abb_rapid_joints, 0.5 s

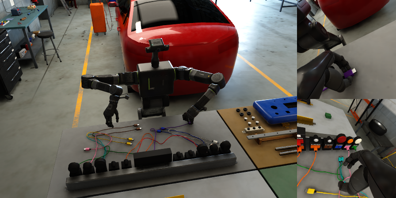R joints 131 74 -117 122 -112 85 -91, 440 -368 219, 9 10 -99, 77 -64 0, 44, tips 16 17 124, 24 77 125, 6 76 125, -10 40 66, -21 39 60. L joints 102 41 -126 107 -58 82 63, 300 225 17, -2 14 -99, 99 14 0, 16, tips 16 -33 123, 23 -65 124, 6 -64 124, -10 -40 65, -21 -39 59. Torso joints 303. Base. Camera 1665 -303 1191, -83 12 -55, 16 99 -3
T_ROB_R: MoveAbsJ [131.1,73.9,-116.7,121.7,-112.2,84.8,-91.4], vmax, fine, tool0;
T_ROB_R: g_MoveTo 44.3;
T_ROB_R: Set_thumb [15.5,17.2,123.9];
T_ROB_R: Set_index [23.6,76.6,125.2];
T_ROB_R: Set_middle [6.2,76.4,125.1];
T_ROB_R: Set_ring [-9.8,40.5,65.7];
T_ROB_R: Set_little [-21.4,38.9,59.7];
T_ROB_L: MoveAbsJ [102.4,40.9,-125.6,107.2,-57.7,82.3,63.4], vmax, fine, tool0;
T_ROB_L: g_MoveTo 16.2;
T_ROB_L: Set_thumb [16.0,-33.3,122.5];
T_ROB_L: Set_index [23.1,-64.9,124.3];
T_ROB_L: Set_middle [6.2,-64.2,123.8];
T_ROB_L: Set_ring [-10.2,-40.2,65.2];
T_ROB_L: Set_little [-21.2,-39.1,59.0];
Set_torso [302.6];
Set_base [0.0,0.0,0.0];

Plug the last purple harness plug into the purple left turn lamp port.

T_ROB_R: MoveAbsJ [131.1,74.0,-116.7,121.7,-112.2,84.8,-91.5], vmax, fine, tool0;
T_ROB_R: g_MoveTo 44.5;
T_ROB_R: Set_thumb [15.3,16.5,123.8];
T_ROB_R: Set_index [23.5,76.4,125.1];
T_ROB_R: Set_middle [6.0,76.8,124.9];
T_ROB_R: Set_ring [-9.8,40.5,65.9];
T_ROB_R: Set_little [-20.9,38.9,59.1];
T_ROB_L: MoveAbsJ [102.3,40.9,-125.7,107.2,-57.7,82.1,63.3], vmax, fine, tool0;
T_ROB_L: g_MoveTo 29.0;
T_ROB_L: Set_thumb [14.8,-25.0,124.6];
T_ROB_L: Set_index [23.7,-68.7,125.4];
T_ROB_L: Set_middle [6.1,-68.9,125.9];
T_ROB_L: Set_ring [-9.9,-40.2,66.6];
T_ROB_L: Set_little [-21.2,-39.4,59.3];
Set_base [0.0,-0.1,0.0];
